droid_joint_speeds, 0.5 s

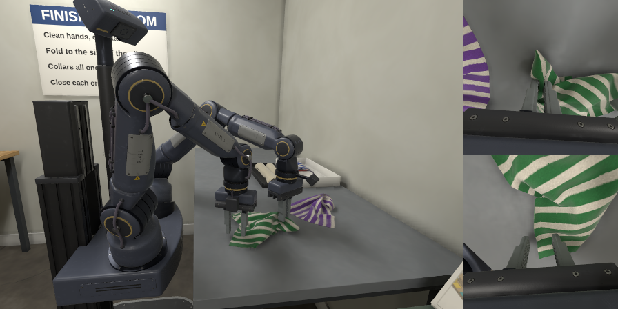R joints 16 13 34 124 -34 56 -24, 342 -174 27, 2 -1 -100, 90 -44 2, 36. L joints -38 61 5 57 -20 77 -12, 500 -135 40, 0 0 -100, -86 -50 0, 9. Torso joints 369. Base. Camera 228 -818 401, 15 96 -22, 99 -15 1

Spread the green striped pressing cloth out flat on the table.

[0.00, 0.05, -0.03, 0.03, -0.06, -0.06, 0.04, 0.68, 0.00, 0.00, 0.00, 0.00, 0.00, 0.00, 0.00, 0.94, 0.000, 0.000, 0.000, 0.000]
